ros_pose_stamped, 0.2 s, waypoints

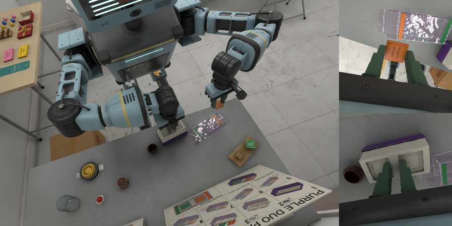R 451 -7 79, -1 -1 -100, -8 100 0, 15. L 456 208 135, 1 0 -100, 7 -100 0, 35. Camera 807 -90 785, -51 13 -85, 38 92 -9
right_pose: {position: {x: 0.4509, y: -0.0068, z: 0.0792}, orientation: {x: 0.039, y: -0.999, z: 0.002, w: 0.006}}
right_gripper: {position: 0.0149}
left_pose: {position: {x: 0.4557, y: 0.2079, z: 0.1347}, orientation: {x: -0.999, y: -0.035, z: -0.003, w: 0.000}}
left_gripper: {position: 0.0351}

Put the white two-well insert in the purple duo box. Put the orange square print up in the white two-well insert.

right_pose: {position: {x: 0.4508, y: -0.0069, z: 0.0670}, orientation: {x: 0.039, y: -0.999, z: 0.002, w: 0.001}}
right_gripper: {position: 0.0123}
left_pose: {position: {x: 0.4565, y: 0.2074, z: 0.1344}, orientation: {x: -0.999, y: -0.035, z: -0.003, w: 0.000}}
left_gripper: {position: 0.0311}
